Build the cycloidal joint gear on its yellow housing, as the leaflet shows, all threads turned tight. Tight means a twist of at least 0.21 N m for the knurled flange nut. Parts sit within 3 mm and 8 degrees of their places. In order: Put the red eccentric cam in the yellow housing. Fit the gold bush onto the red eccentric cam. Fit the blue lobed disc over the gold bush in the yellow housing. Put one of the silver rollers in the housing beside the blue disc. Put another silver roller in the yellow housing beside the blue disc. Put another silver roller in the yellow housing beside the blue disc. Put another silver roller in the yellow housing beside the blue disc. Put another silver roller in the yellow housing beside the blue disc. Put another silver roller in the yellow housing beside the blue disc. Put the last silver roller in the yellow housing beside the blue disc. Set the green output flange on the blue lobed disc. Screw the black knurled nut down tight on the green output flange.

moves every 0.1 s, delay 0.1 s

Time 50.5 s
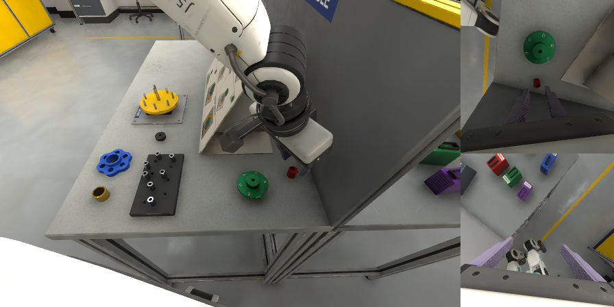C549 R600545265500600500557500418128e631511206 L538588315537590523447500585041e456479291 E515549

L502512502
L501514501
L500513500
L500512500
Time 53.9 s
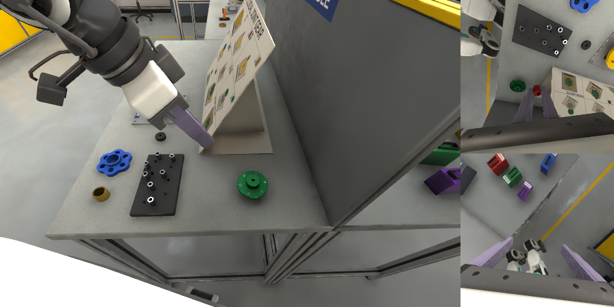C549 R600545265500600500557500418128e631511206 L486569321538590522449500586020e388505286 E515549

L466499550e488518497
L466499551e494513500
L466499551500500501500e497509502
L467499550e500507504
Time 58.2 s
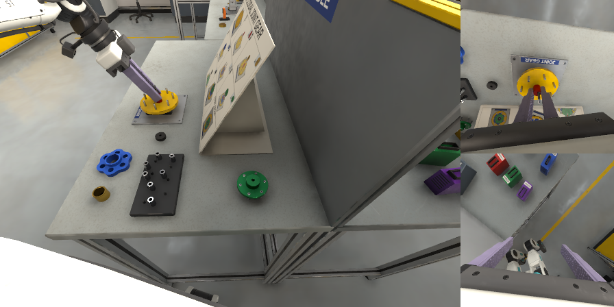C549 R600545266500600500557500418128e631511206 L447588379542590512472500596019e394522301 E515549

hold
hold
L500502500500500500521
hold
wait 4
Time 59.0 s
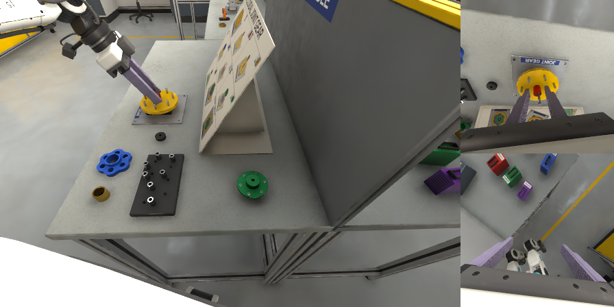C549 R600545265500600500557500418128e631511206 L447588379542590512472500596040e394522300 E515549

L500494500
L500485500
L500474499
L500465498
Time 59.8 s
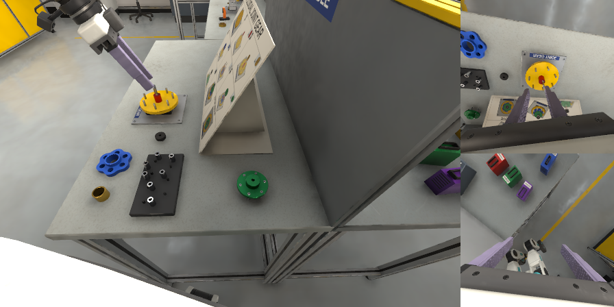C549 R600545266500600500557500418128e631511206 L445573369532594511467500594040e389514293 E515549

L488502443493491515500e483503482
L488502442493491515500e487500484
L488501441492491515500e491498487
L488500441491491514500e494497490
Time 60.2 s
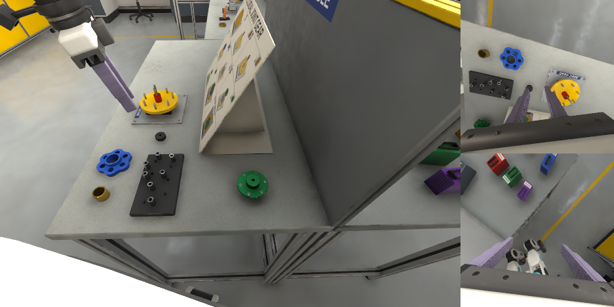C549 R600545266500600500557500418128e631511206 L440573344509599506455499589040e382515285 E515549

L488501441490492514500e496497492
L489501441490492514500e497497494
L490503443490492513500e498498496
L490509446490492512500e499499498
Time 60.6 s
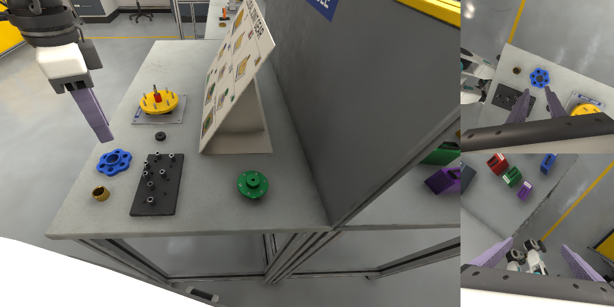C549 R600545265500600500557500418128e631511206 L436573322491599495445499584040e381514282 E515549

L492519456491493510500
L495528471494496506500
L498531485496498503500
L499527494
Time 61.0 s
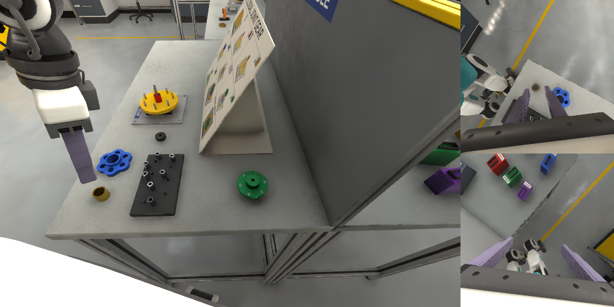C549 R600545266500600500557500418128e631511206 L432583303477596483437499578040e380517282 E515549

L500518498
hold
hold
hold
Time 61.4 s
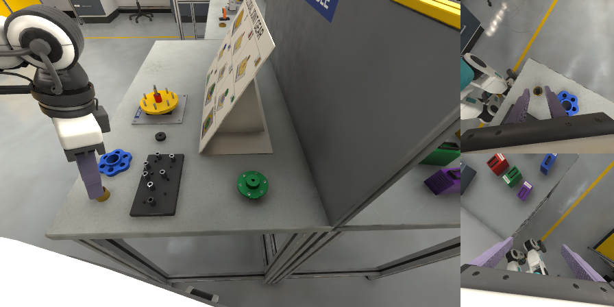C549 R600545266500600500557500418128e631511206 L432589302477596481437500578040e380518283 E515549

hold
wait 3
L500506500500500500504
L499512500e499509502
L499514500e500510503
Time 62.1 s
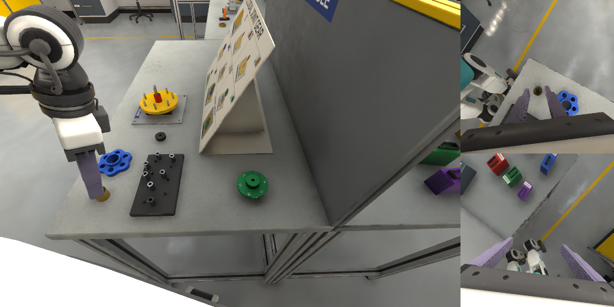C549 R600545266500600500557500418128e631511206 L432591302477596481437500578040e379520283 E515549

L500513500e501507503
L501511501e501506503
L500510500
hold
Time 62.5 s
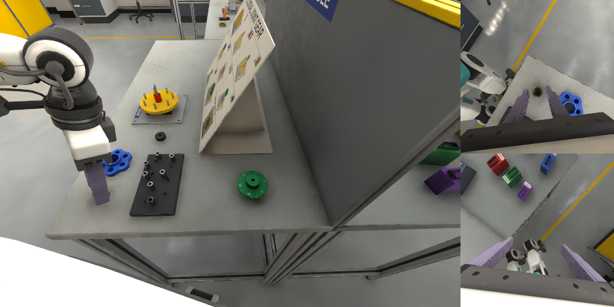C549 R600545265500600500557500418128e631511206 L432596302477596481437500578044e379523284 E515549

L500502500
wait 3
L500500500500500500460
L500500500500500500460
L500500500500500500460
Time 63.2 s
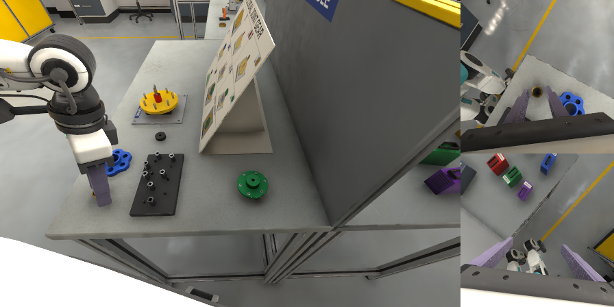C549 R600545266500600500557500418128e631511206 L432597302477596481437500578044e379523284 E515549

hold
L500500500500500500462
hold
L500494500
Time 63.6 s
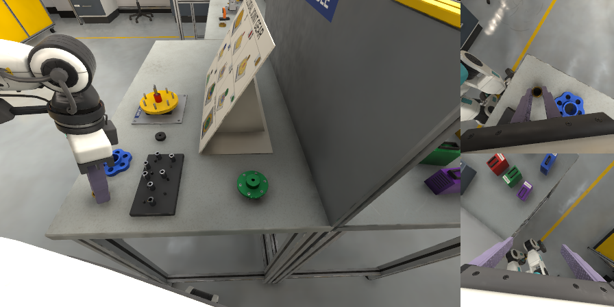C549 R600545265500600500557500418128e631511206 L432597302477596481437500578027e379523284 E515549

L500485500
L500475500
L500465500
L501459505500502501500
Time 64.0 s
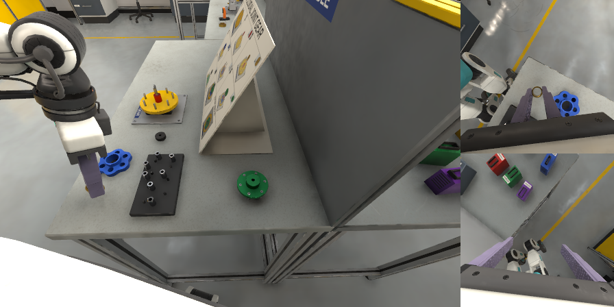C549 R600545265500600500557500418128e631511206 L432587302478596482437500578027e379521283 E515549

L502459514500505501500e509479504
L504465526499510500500e515476509
L507475540499515500500
L509486550500519500500
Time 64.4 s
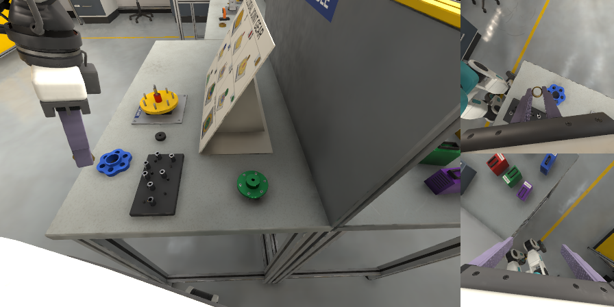C549 R600545266500600500557500418128e631511206 L433572310476596484446501584027e383514285 E515549

L510494555501522500500
L510498557501523500500e528490522
L510499558501523500500e529491521
L510498559502523500500
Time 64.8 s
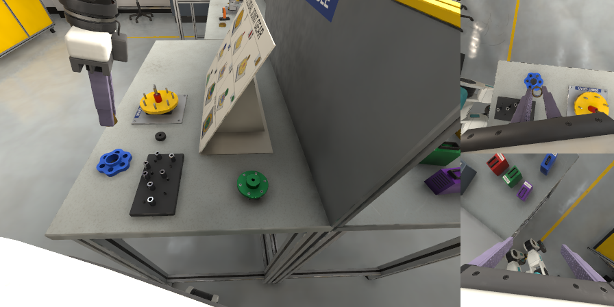C549 R600545265500600500557500418128e631511206 L438569337471596493480502598027e398507297 E515549

L511498559502523500500
L511499558501522500500
L511499558501522500500
L510501557502522500500
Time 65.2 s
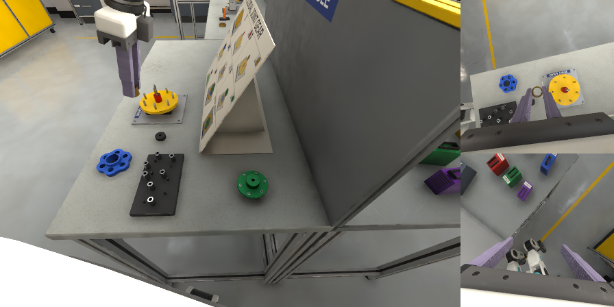C549 R600545265500600500557500418128e631511206 L443568362471596502513502599027e412508306 E515549

L510504554502521500500
L507510541502516500500
L503517520501508501500e510506505
L500516506
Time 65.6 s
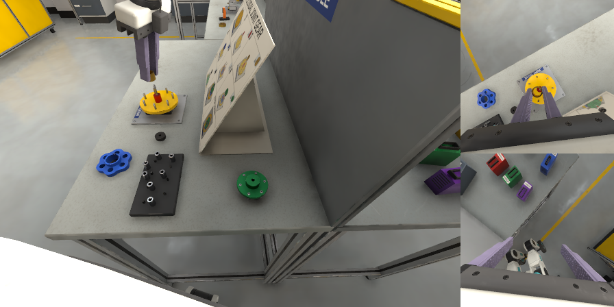C549 R600545265500600500557500418128e631511206 L447572379472596510535501594027e422511311 E515549

L499509501501501500500
hold
hold
hold
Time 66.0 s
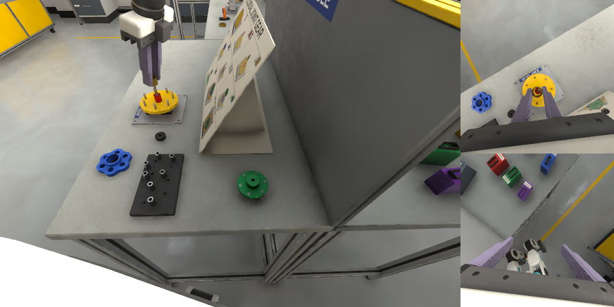C549 R600545265500600500557500418128e631511206 L447574379472596511536500593027e421511311 E515549

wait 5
L501506500499500500500
L501513500498500500500
L500516502494499500500
L499514503490499500500
